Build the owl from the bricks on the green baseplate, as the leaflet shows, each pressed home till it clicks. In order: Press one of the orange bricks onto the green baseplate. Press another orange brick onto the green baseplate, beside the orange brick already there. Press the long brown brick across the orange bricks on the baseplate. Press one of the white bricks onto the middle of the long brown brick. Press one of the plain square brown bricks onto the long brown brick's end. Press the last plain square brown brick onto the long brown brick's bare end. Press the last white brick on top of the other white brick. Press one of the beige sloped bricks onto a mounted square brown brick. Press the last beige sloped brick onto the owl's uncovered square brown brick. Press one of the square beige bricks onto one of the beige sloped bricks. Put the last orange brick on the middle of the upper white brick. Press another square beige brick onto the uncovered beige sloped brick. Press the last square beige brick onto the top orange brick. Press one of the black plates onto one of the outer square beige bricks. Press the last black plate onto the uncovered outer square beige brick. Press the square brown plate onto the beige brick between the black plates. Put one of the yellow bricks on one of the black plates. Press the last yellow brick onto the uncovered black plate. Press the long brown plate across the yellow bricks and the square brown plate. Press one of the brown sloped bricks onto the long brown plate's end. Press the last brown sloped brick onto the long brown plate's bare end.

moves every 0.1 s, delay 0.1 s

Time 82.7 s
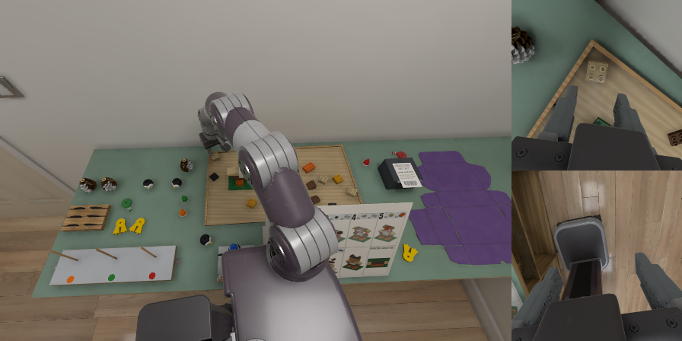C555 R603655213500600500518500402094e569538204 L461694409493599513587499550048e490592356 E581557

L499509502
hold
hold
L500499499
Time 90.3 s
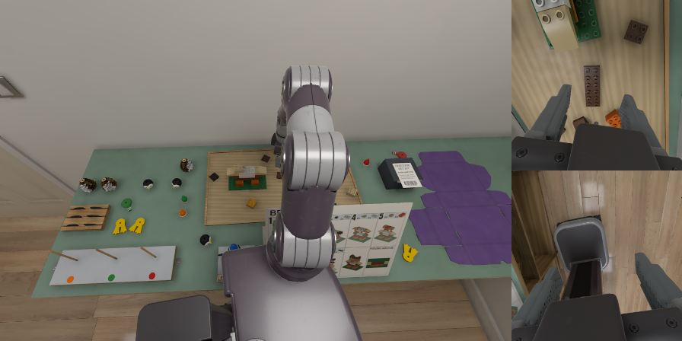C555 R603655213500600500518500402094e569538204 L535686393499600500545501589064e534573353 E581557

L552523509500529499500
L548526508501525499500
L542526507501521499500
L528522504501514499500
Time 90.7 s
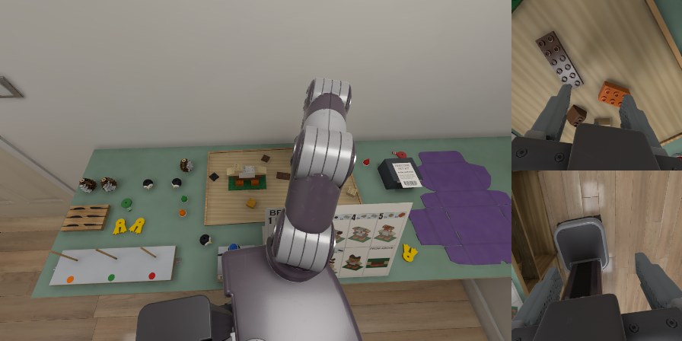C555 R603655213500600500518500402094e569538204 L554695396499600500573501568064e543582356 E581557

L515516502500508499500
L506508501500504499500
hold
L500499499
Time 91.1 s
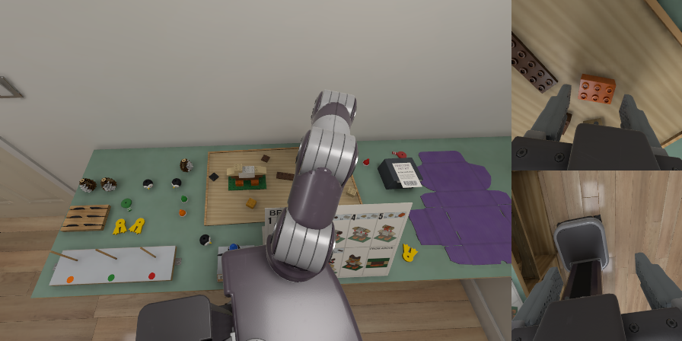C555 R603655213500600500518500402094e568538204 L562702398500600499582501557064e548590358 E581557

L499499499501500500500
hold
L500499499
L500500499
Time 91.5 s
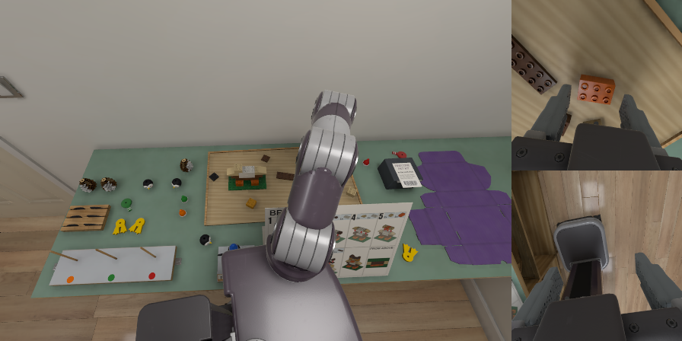C555 R603655213500600500518500402094e569538204 L562702398500600500582500557064e548589358 E581557

L499506499
L498512500
L498514500
L499511499500501500496
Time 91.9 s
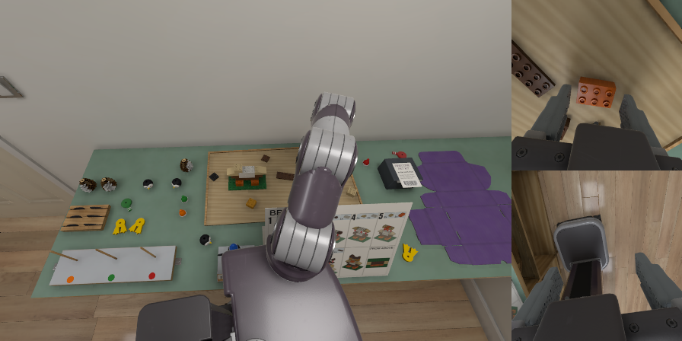C555 R603655213500600500518500402094e569538204 L562705398500600500582500557064e548592359 E581557

L499506499
L499502499
hold
hold
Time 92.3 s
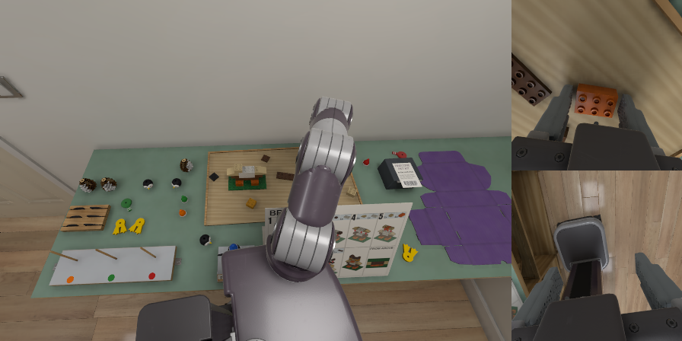C555 R603655213500600500518500402094e569538204 L562709398500600500583500556060e548595359 E581557

L500499499500500500477
hold
hold
hold
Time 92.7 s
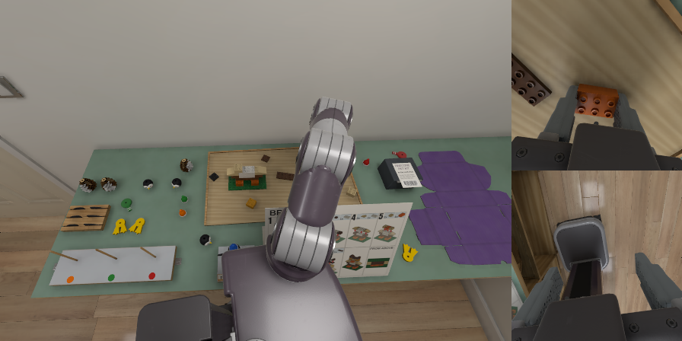C555 R603655213500600500518500402094e569538204 L562709398500600500583500556047e549595359 E581557

hold
hold
hold
L499499499
L498499499
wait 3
L499493498500501500500
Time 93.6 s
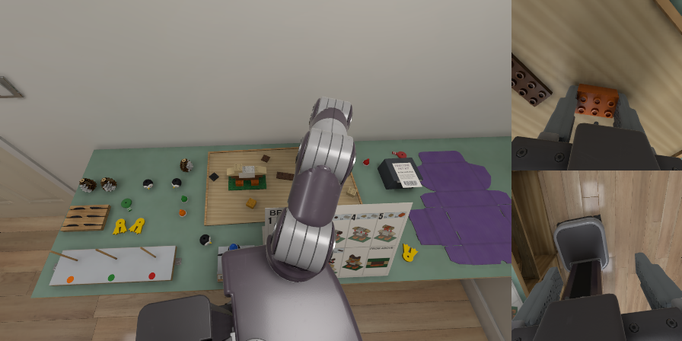C555 R603655213500600500518500402094e569538204 L561709398500600500583500556047e548595359 E581557

L497485498500504500500
L488474496500514500500
L477467494500524500500
L466466491500533500500
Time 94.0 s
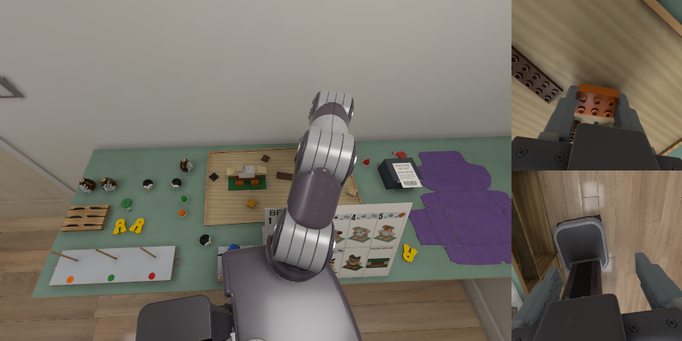C555 R603655213500600500518500402094e568538204 L556699397500600500592500539047e545586357 E581557

L458471488500539501500
L456476488500542501500
L456480488500543501500
L456484488499544502500
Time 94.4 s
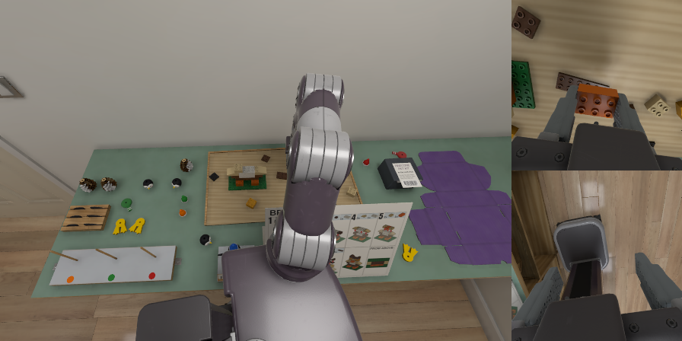C555 R603655213500600500518500402094e569538204 L539689393501600501598499480047e534574353 E581557

L457486488500543502500
L457488488500543501500
L455488488500543501500
L452490487500543502500
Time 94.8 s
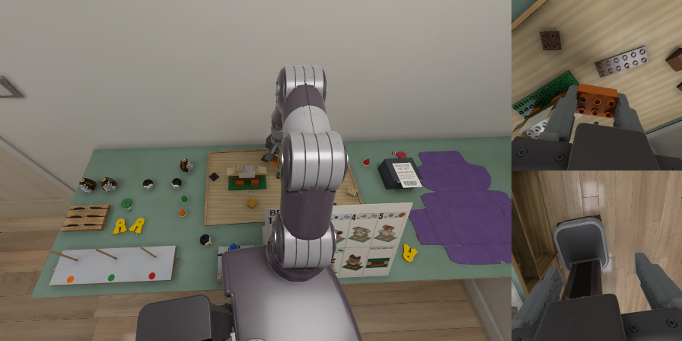C555 R603655213500600500518500402094e569538204 L523684388501600500573500431047e526569351 E581557

L451493487500542502500
L451497487500538501500
L455501487500532501500
L469506491500522501500
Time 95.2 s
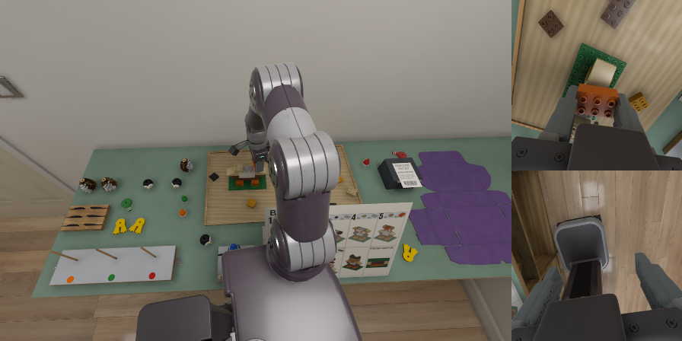C555 R603655214500600500518500402094e569538204 L501683383501600500518500402047e511566346 E581557

L483509495500513501500
L493506497500506501500
L498502498500502501500
hold
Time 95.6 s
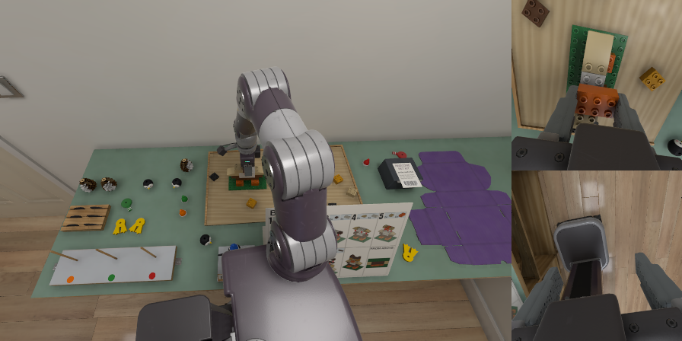C555 R603655213500600500518500402094e569538204 L497685381500600500506500400047e508568347 E581557

hold
L498502498
L496504497
L496504498
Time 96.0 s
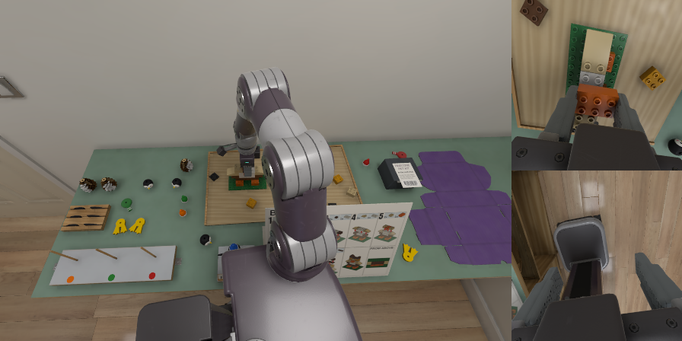C555 R603655214500600500518500402094e569538204 L496687381500600500506500400047e507569347 E581557

L497502500
L498500502
L499500503
L500502502
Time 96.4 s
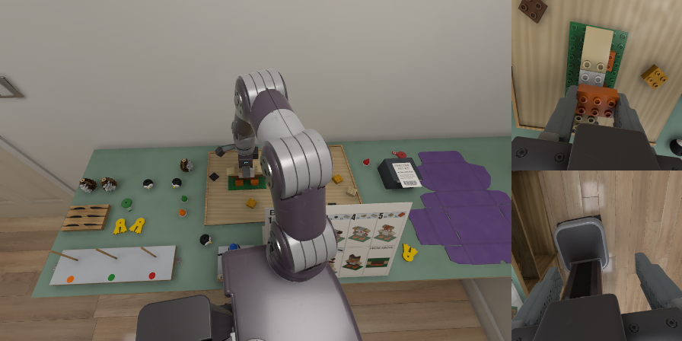C555 R603655214500600500518500402094e569538204 L495687382500600500506500400047e506570348 E581557

L500505499
L500506498
L500508498
L500507498
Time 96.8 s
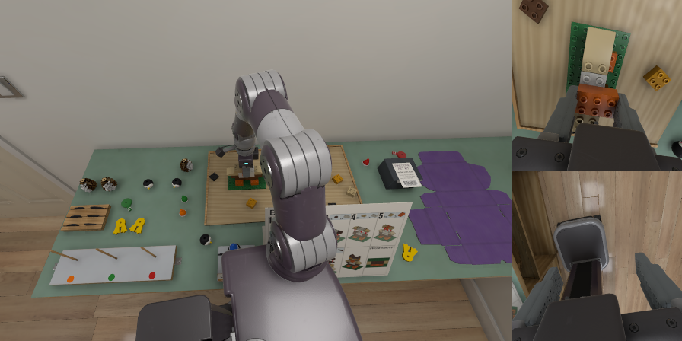C555 R603655214500600500518500402094e569538205 L495688382500600501506501400047e506571348 E581557

hold
hold
L500503499
L500500499500500500513
hold
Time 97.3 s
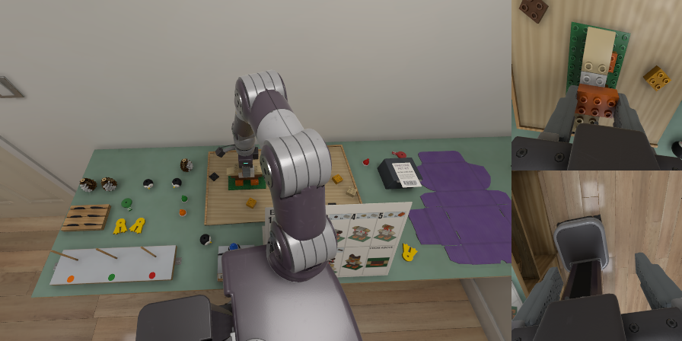C555 R603655214500600500518500402094e569539205 L495688382500600501506501400047e506571348 E581557

hold
hold
L500497498
L500491498
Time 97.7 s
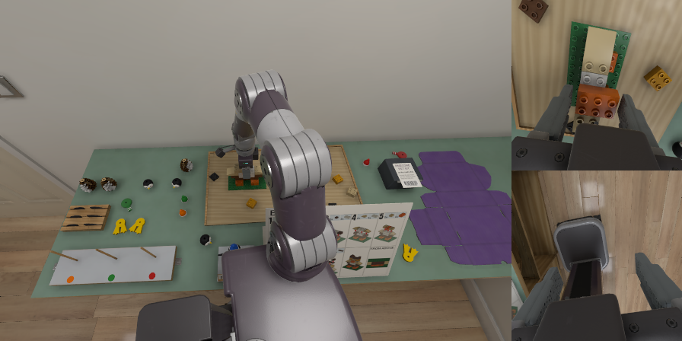C555 R603655213500600500518500402094e569538204 L495688381500600501506501400060e507571347 E581557

L502484499499498500500
L511475498499492500500
L522468497500485500488
L536469494500479500500
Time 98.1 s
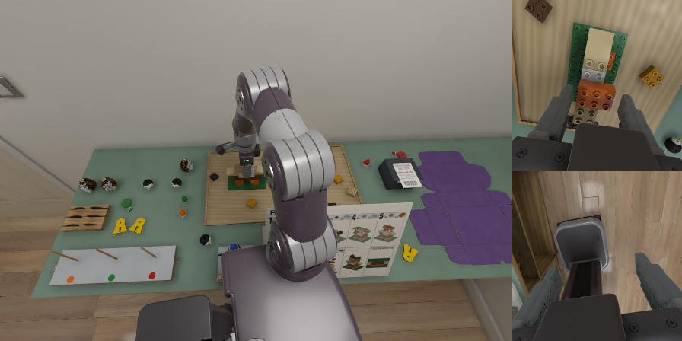C555 R604655213500600500518500402094e569538204 L498680381500600500514500401060e511563344 E581557

L546475493500475499500
L553481493500472499500
L555487492499470499500
L556491492499467499500
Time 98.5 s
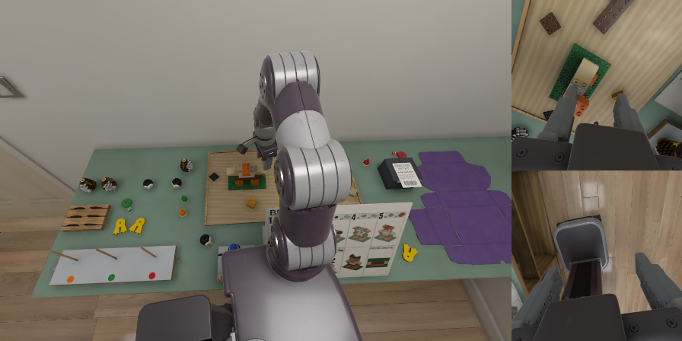C555 R603655214500600500518500402094e569538204 L514671379499600501544501410048e520556340 E581557

L556493492500466498500
L557496491500464498500
L557499491499463498500
L556501491499463498500
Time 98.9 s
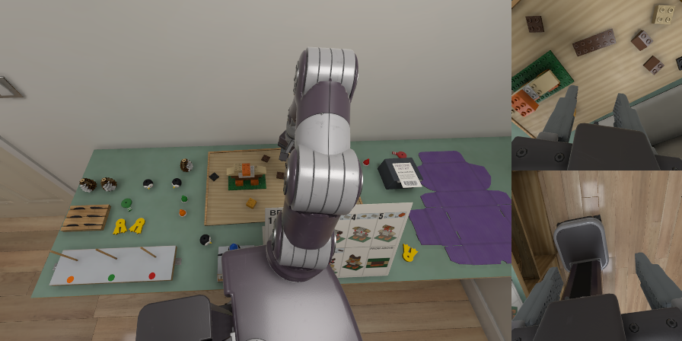C555 R603655214500600500518500402094e569538204 L541668376499600500586501448048e536553337 E581557

L557503492500462499500
L556506492500462499500
L555509492500463498500
L555512492500464498500
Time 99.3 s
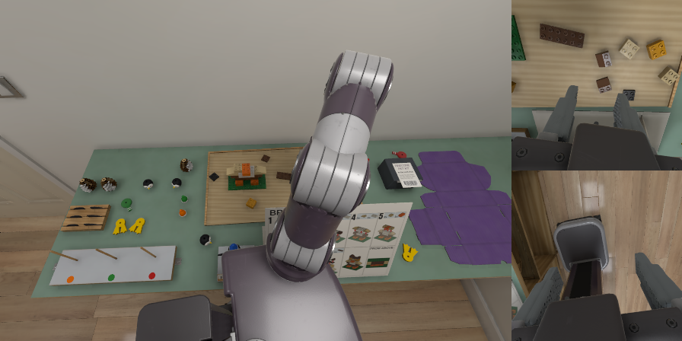C555 R603655214500600500518500402094e569538204 L561670374498600500600502494048e546555337 E581557

L555515491500464498500
L553519492500466498500
L550524492500467498500
L545531493500469499500
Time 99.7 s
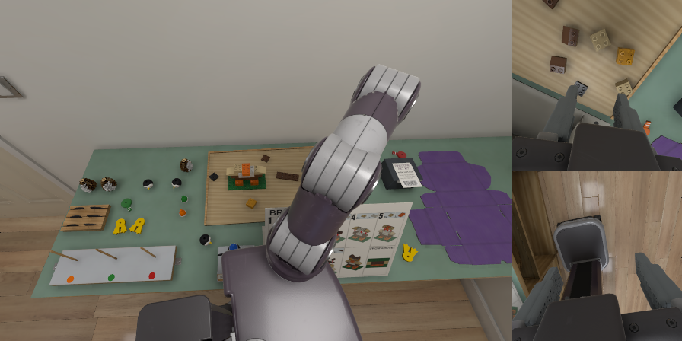C555 R603655214500600500518500402094e568538204 L584677371499600500589501545048e560563337 E581557

L539537494500471499500
L528542495500475498500
L517541497501479498500
L507533498501485499500
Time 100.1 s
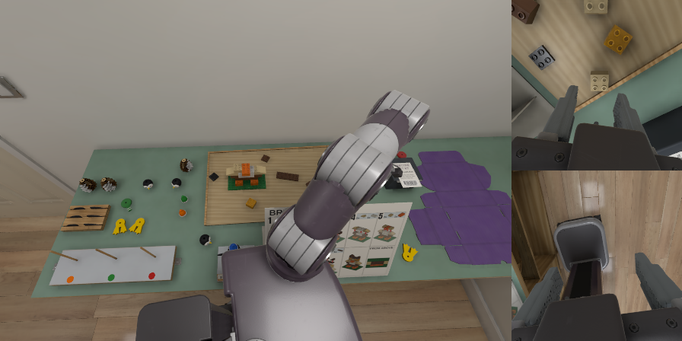C555 R603655214500600500518500402094e568538204 L600692369499600499564501577048e572578339 E581557

L502521498500491499500
L500510499
hold
hold
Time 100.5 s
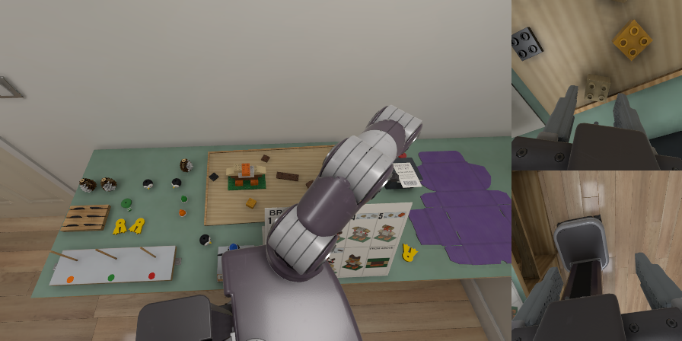C555 R603655214500600500518500402094e568538204 L602702369500600499551501586048e575587341 E581557

hold
L498501499
L497504500
L497507500
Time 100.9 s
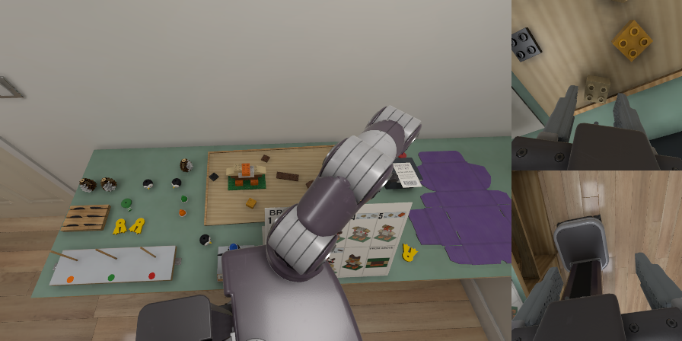C555 R603655214500600500518500402094e568538204 L602703369500600500551500586048e575587341 E581557

L498508500
L499509499
L499509499501500500496
L500505499
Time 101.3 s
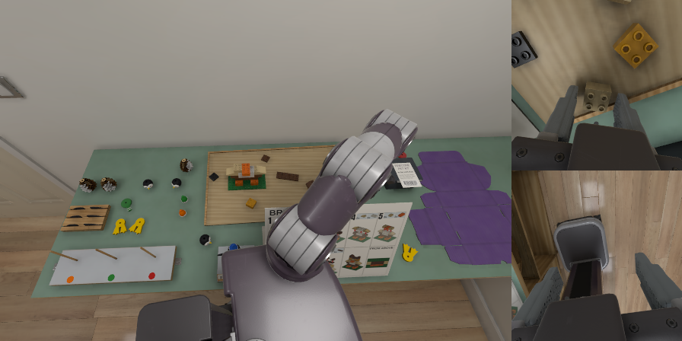C555 R603655214500600500518500402094e568538204 L601708369500600500551500586044e575591342 E581557

L500501499
L499500499
L499499499500500500477
L499499499
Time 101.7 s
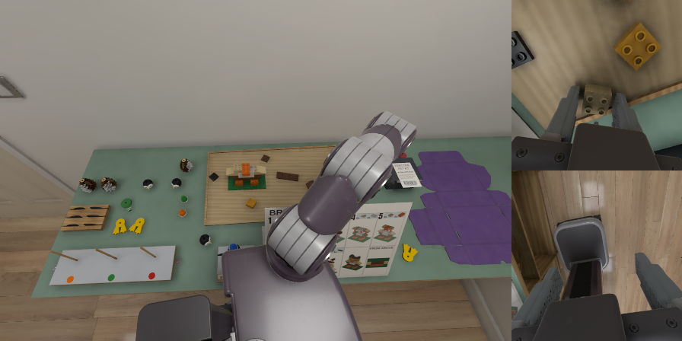C555 R603655214500600500518500402094e568538204 L601708369500600500551500586031e575592342 E581557

hold
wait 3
L499492499500502499500
L496485499500504500500
L484477501500511500500
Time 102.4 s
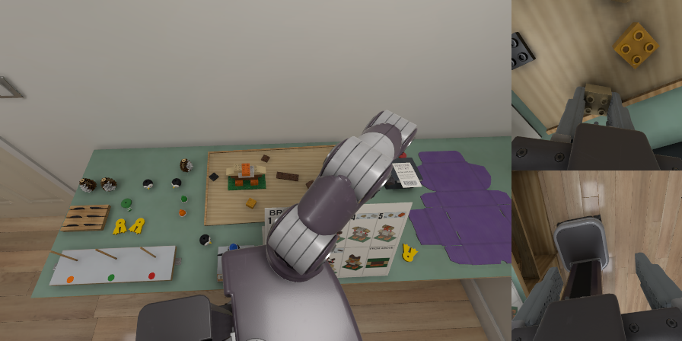C555 R603655214500600500518500402094e568538204 L601707369500600500553500585031e575591342 E581557

L471473504500519500500
L459473506500527500500
L451476507500533501500
L448480508500537502500
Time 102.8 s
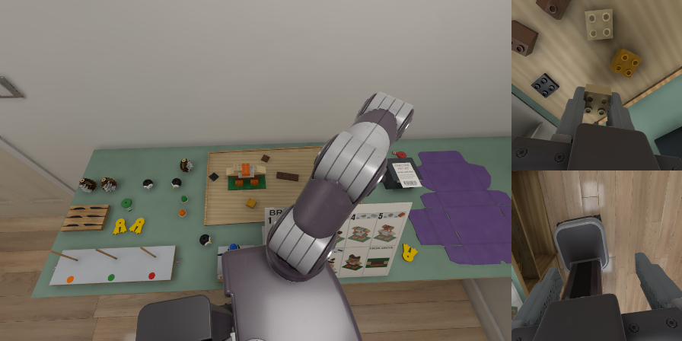C555 R603655214500600500518500402094e568538204 L585695371501600500581499559031e564577343 E581557

L447483508501540502500
L446485508501542501500
L447486508500543501500
L448487507500543502500
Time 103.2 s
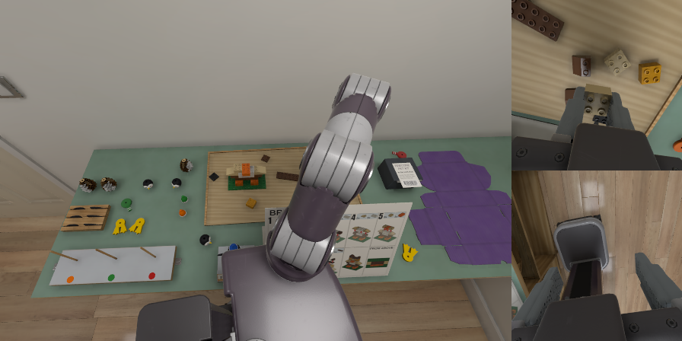C555 R603655214500600500518500402094e569538204 L566689374501600500599499510031e554570345 E581557

L448488507501543502500
L447489507501544502500
L447491508500543502500
L446491508500543501500
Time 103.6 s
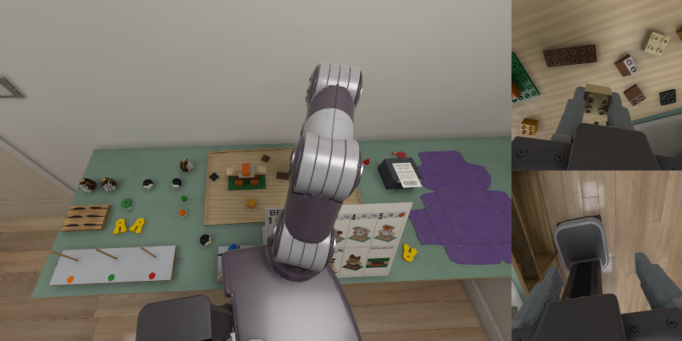C555 R603655214500600500518500402094e569538204 L542684378501600500582500443031e536565347 E581557

L444492508500542501500
L443494508501540502500
L444496508501538502500
L448499508500533502500
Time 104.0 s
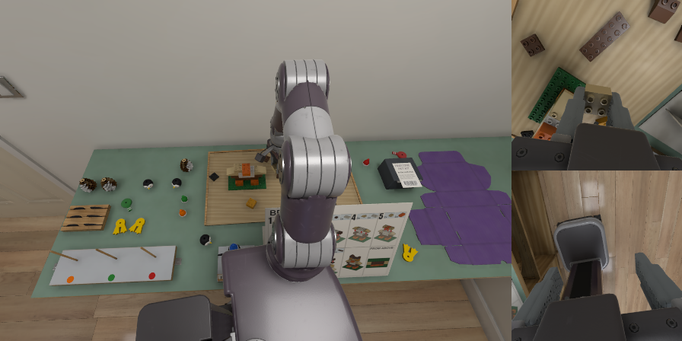C555 R603655214500600500518500402094e569538204 L522682381501600500542500409031e525564347 E581557

L453502507500527501500
L466505505501518501500
L481507502501511501500
L492505500
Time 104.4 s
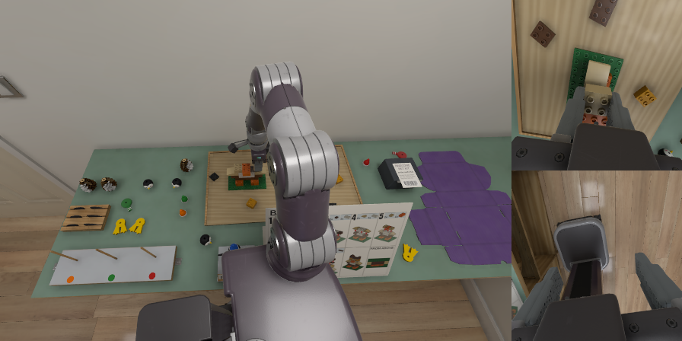C555 R603655213500600500518500402094e569538204 L506684383501600500509500400031e514566348 E581557

L498501500500502501500
hold
hold
hold
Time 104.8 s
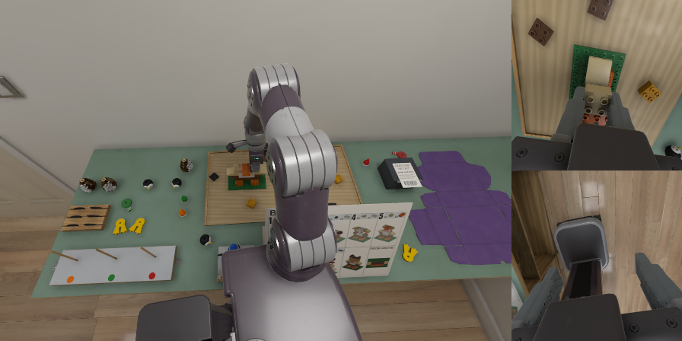C555 R603655213500600500518500402094e569538204 L504685384500600500506500400031e512567349 E581557

hold
L498503498
L496506498
L496505499
L497501500
L498500501
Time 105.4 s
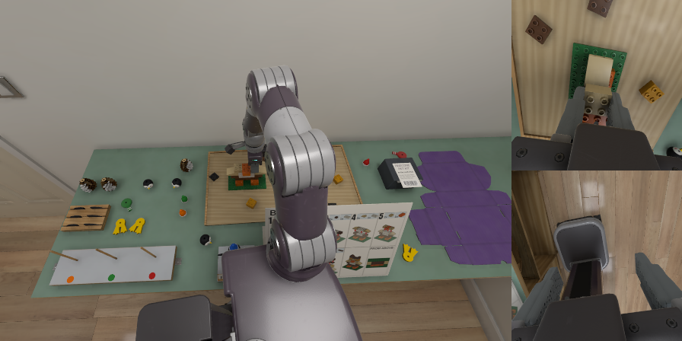C555 R603655214500600500518500402094e569538204 L503686384500600500506500400031e511569349 E581557

L499501503
L499503502
L500505499
L500507498
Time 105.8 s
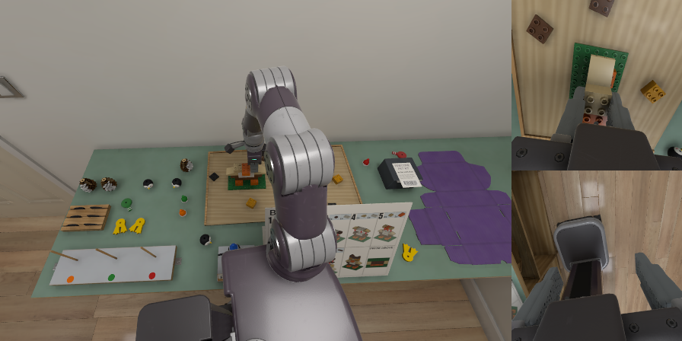C555 R603655214500600500518500402094e569538204 L503687384500600500506500400031e511570350 E581557

L500509498
hold
L500507498
hold
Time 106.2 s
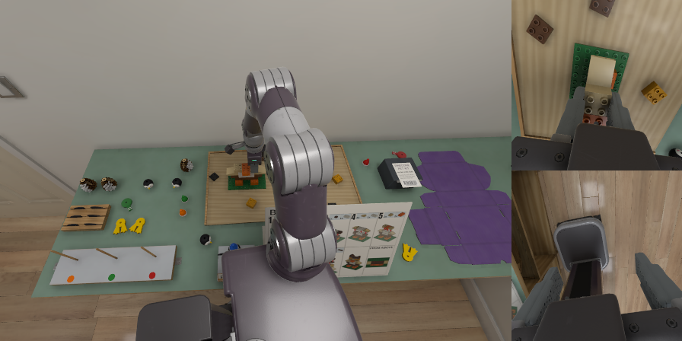C555 R603655214500600500518500402094e569539205 L503688385500600500506500400031e511570351 E581557

hold
L500504498500500500500
L499501499500500500513
L499500499
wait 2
